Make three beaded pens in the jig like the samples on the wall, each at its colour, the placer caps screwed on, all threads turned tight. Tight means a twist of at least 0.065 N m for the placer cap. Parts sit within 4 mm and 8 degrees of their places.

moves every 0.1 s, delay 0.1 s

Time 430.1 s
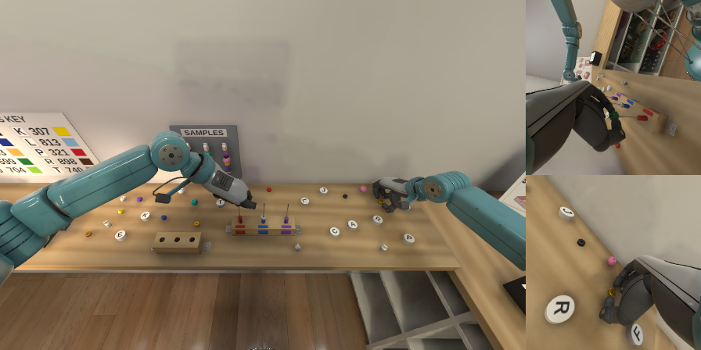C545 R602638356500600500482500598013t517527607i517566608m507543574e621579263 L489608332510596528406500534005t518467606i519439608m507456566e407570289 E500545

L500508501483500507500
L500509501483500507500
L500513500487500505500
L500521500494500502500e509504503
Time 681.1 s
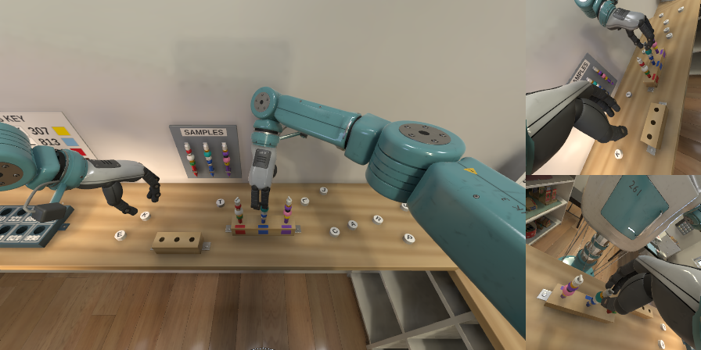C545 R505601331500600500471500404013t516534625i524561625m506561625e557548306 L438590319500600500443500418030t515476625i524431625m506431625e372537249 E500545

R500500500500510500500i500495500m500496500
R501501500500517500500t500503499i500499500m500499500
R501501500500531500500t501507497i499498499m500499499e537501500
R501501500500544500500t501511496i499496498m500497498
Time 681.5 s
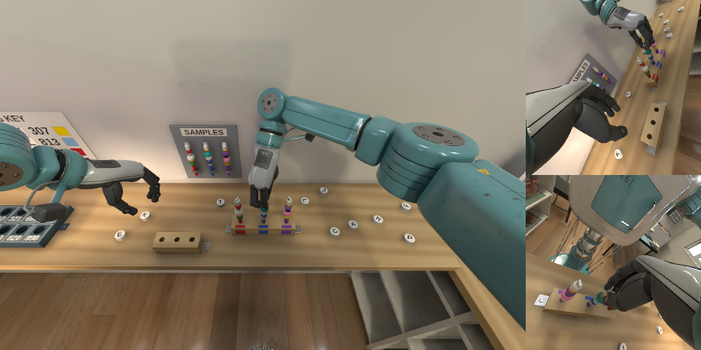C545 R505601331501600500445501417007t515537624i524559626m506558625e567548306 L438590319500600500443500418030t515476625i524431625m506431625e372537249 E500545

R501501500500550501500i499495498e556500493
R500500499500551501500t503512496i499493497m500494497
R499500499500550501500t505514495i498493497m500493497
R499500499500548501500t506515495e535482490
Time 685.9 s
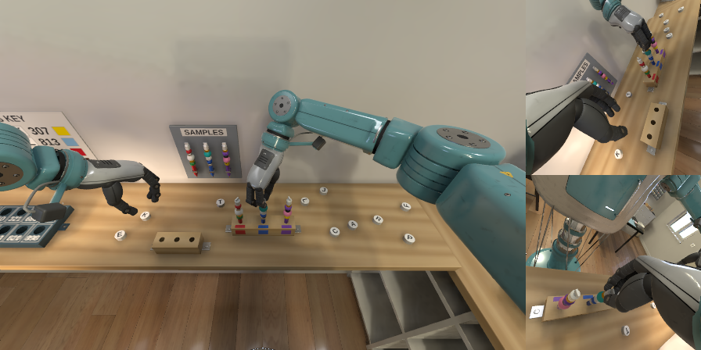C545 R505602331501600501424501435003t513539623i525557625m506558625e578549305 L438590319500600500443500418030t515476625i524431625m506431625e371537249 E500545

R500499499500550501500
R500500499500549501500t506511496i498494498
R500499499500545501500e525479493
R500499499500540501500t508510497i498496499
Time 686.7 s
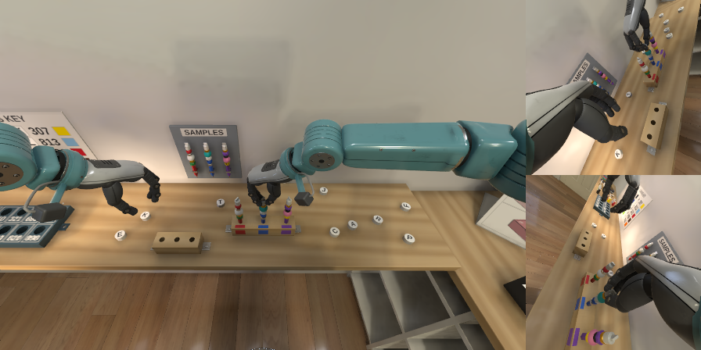C545 R505602330501600500417501556004t512538624i524555625m506559625e595548300 L438590319500600500443500418030t515476625i524431625m506431625e371537250 E500545

hold
R500499502500503500500t502507498m500493497
Rt501508498m500491496
Rt500510497i500499500
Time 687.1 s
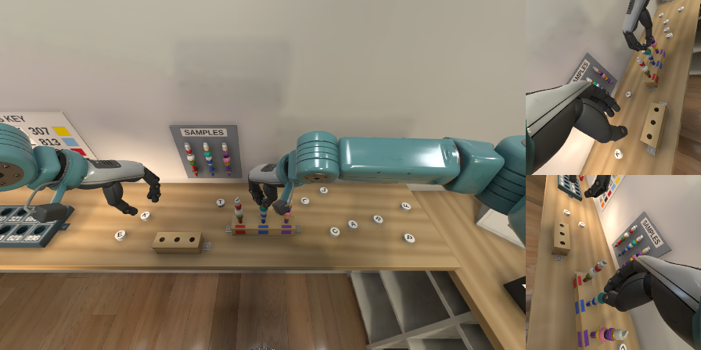C545 R505602330500600500429500570004t518538624i523554624m506560626e594549300 L438590319500600500443500418030t515476625i524431625m506431625e372537250 E500545

Rt500508497m500492496
Rt500503499m500497499
R501500500t500499500i500501500m500501500
Rt500499500i500502500
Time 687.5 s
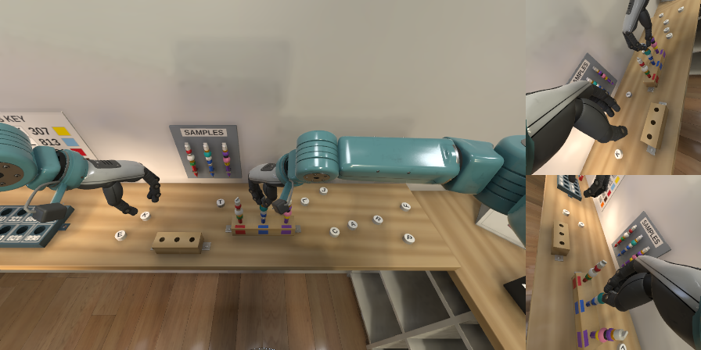C545 R505602330500600500429500570005t517537624i523554624m506561626e594549300 L438590319500600500443500418030t515476625i524431625m506431625e372537250 E500545

Rt500498500i500503500m500501500
Rt500498500i500503500m500502500
Rt500495500i500505500m500504500
Rt499494500i500507501m500505500
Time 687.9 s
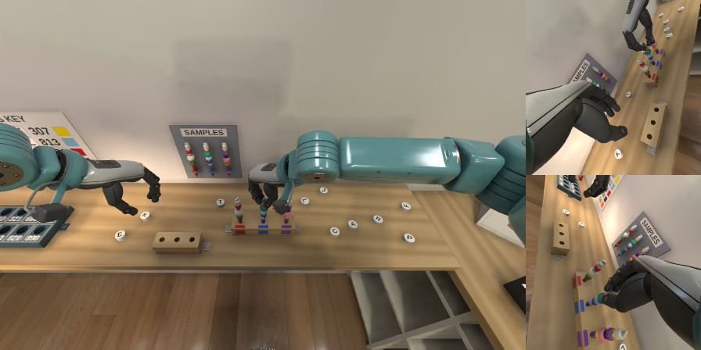C545 R505602330500600500429500570010t517535624i524557624m506563626e594549300 L438590319500600500443500418030t515476625i524431625m506431625e372537249 E500545

Rt499494500i500507501m500502499
hold
Rt499498500
hold
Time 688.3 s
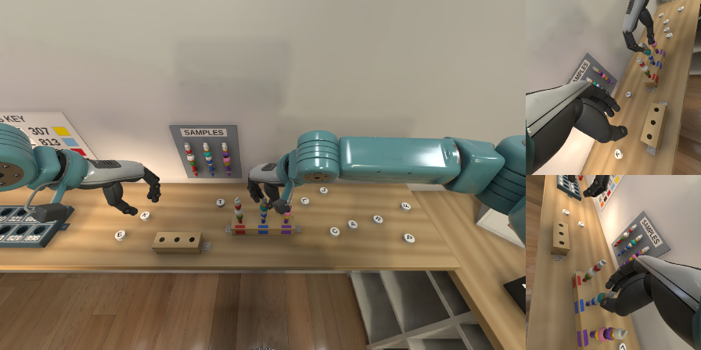C545 R505602330500600500429500570021t516529624i524565625m506565625e594549300 L438590319500600500443500418030t515476625i524431625m506431625e372537249 E500545

R499499500500498500500
R500499500500493500500
R500499500500488500500
R501500500500485500500
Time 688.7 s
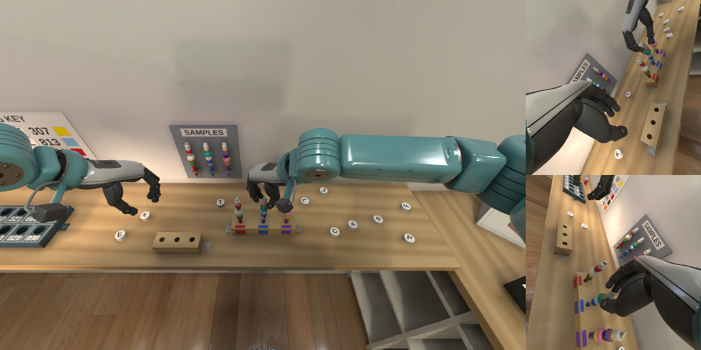C545 R505601330500600500422500563022t516528624i524565625m506565625e595549300 L438590319500600500443500418030t515476625i524431625m506431625e372537249 E500545

R501500501500484500500
R500500501500488500500
hold
hold
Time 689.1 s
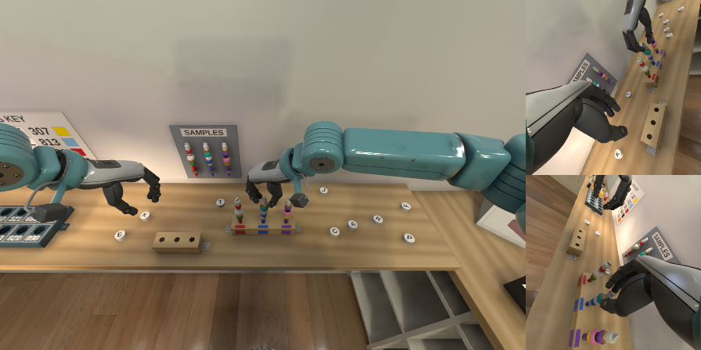C545 R505601330500600501413500549022t516528624i524565625m506565625e596548300 L438590319500600500443500418030t515476625i524431625m506431625e372537249 E500545

hold
R502500500t499504500i500496500m500496500
R503500500t499505500i500495500m500495500
Rt500505500i500495500m500495500
R501501500t500504500i500496500m500495500
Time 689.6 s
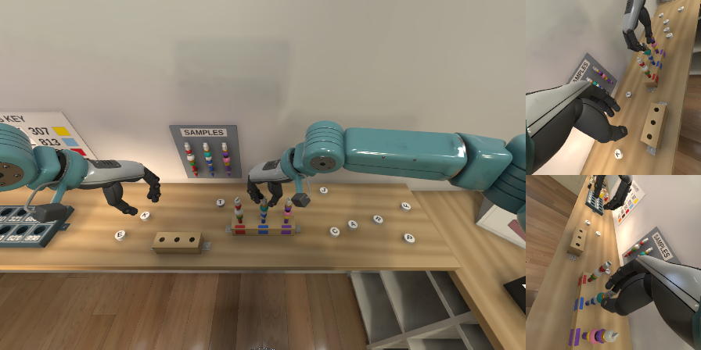C545 R506601330500600500413500550014t515532624i524561625m506561625e597548299 L438590319500600500443500418030t515476625i524431625m506431625e372537249 E500545

Rt500501500i500499500m500499500
Rt501507498i500496499m500497499
Rt501512496i499494498m500495497
R499500500t501512496i499494498m500494497
R498500500i499494498
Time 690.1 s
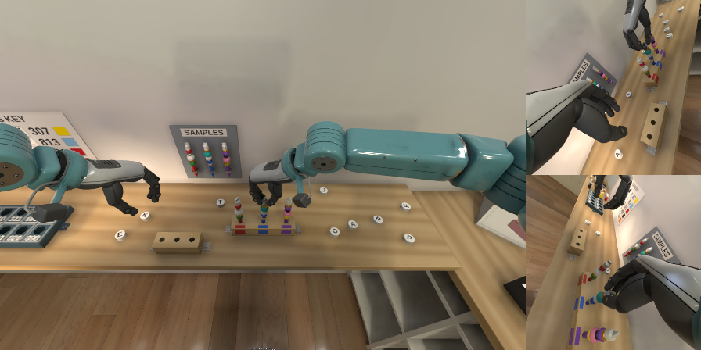C545 R506602330500600500413500550006t515537623i524558625m506558624e597548299 L438590319500600500443500418030t515476625i524431625m506431625e372537249 E500545

R497500500
R497500500
R498500500t501509497
hold
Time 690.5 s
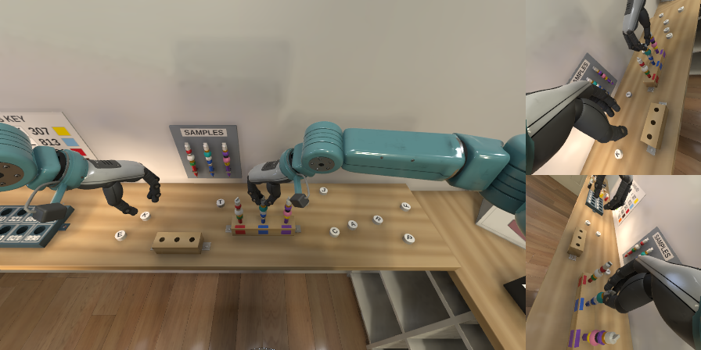C545 R504602330500600500413500550006t515537623i524557625m506558624e596548300 L438590319500600500443500418030t515476625i524431625m506431625e372537249 E500545

hold
R500501500t501507498i499496499m500497499
Rt500502500i500499500m500499500
Rt500499500i500501500m500501500
R500498500t500499500i500501500m500501500
R500490500t500498500i500502500m500502500
R501480500500501500500t500498500i500503500m500503500
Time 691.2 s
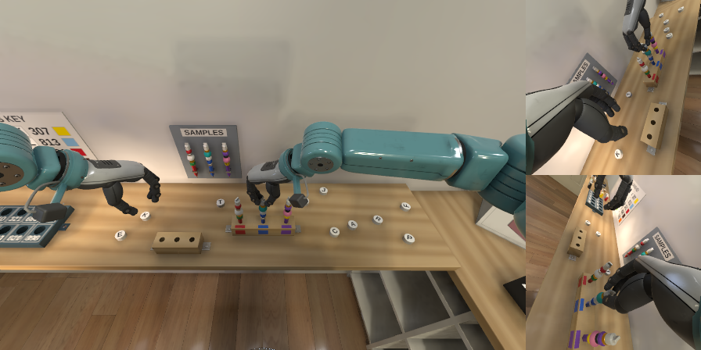C545 R504600330500600500413500550010t515535624i524559625m507559625e596548300 L438590319500600500443500418030t515476625i524431625m506431625e372537249 E500545

R508476498500504500500t500494500i500507500m500506500
R518478496500506500500t500492500i500509500m500508500
R532486493500508500500t500493500
R543494491500510500500t500495500m500504500
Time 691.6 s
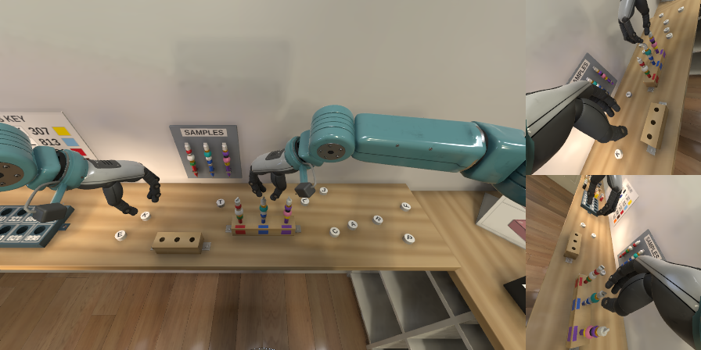C545 R512591329500600501418500557025t515527624i524568625m507567625e603543296 L438590319500600500443500418030t515476625i524431625m506431625e372537249 E500545

R551498489499511500500e541495471
R554498489499512500500
R554498488500512499500
R554499488500512499500
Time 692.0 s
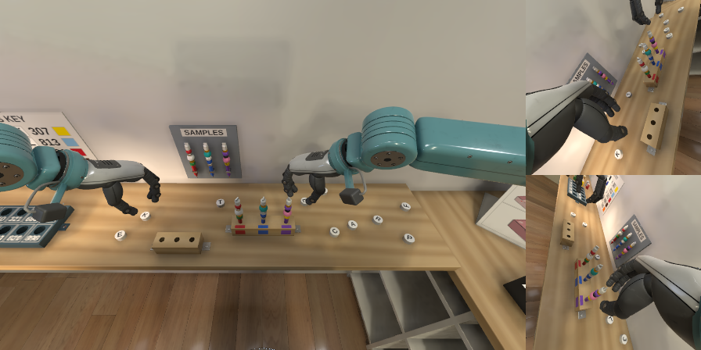C545 R532591325500600500427500569029t515525624i524569625m507569625e621542282 L438590319500600500443500418030t515476625i524431625m506431625e371537249 E500545

R551499489499511500500
R547498491499510500500
R537498493500508499500
R526499495500506499500
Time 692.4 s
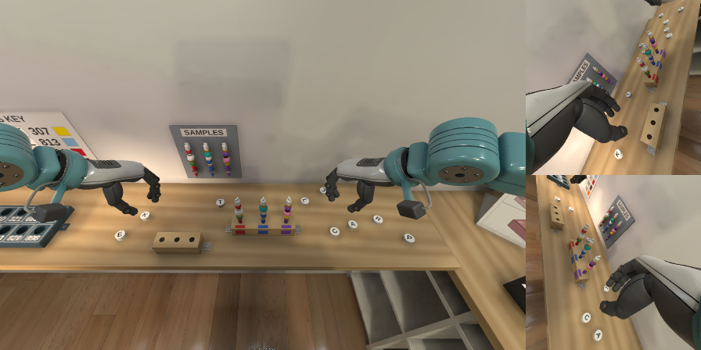C545 R553590320500600500439500579029t515525624i524569625m507569625e633542265 L438590319500600500443500418030t515476625i524431625m506431625e371537249 E500545

R513500497
hold
hold
hold
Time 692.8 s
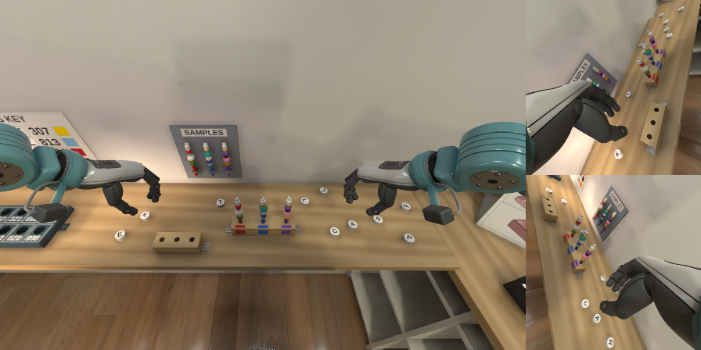C545 R558590319500600500442500582029t515525624i524569625m507569625e634541261 L438590319500600500443500418030t515476625i524431625m506431625e372537249 E500545

hold
hold
hold
hold
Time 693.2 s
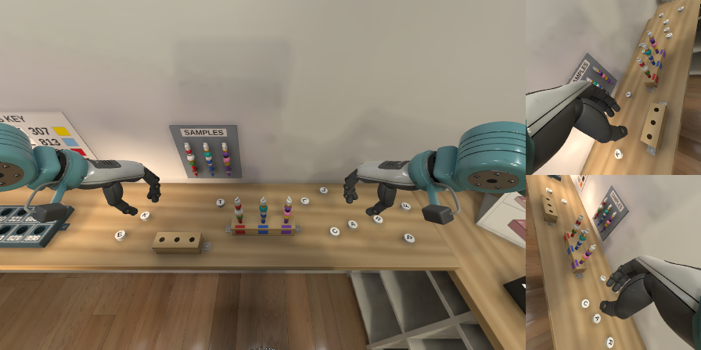C545 R558590319501600500442500582029t515525624i524569625m507569625e634541261 L438590319500600500443500418030t515476625i524431625m506431625e372537249 E500545

hold
hold
hold
hold
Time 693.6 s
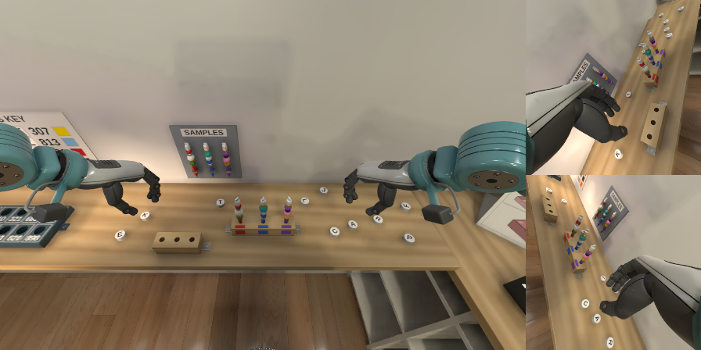C545 R558590319501600500442500582029t515525624i524569625m507569625e634541261 L438590319500600500443500418030t515476625i524431625m506431625e372537249 E500545

done
